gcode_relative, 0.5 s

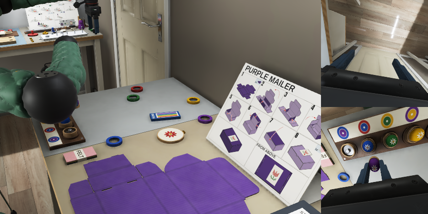R 544 -192 105, 0 0 -100, 0 100 0, 28. L 810 416 232, 0 0 -100, 0 100 0, 110. Base. Camera 321 -1417 647, 39 81 -43, 90 -44 -1

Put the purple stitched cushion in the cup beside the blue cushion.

T1 G91 G1 X-39.4 Y-78.5 Z-19.0 A0.0 B0.0 C0.0 S25.1
T2 G91 G1 X-0.4 Y-0.7 Z0.6
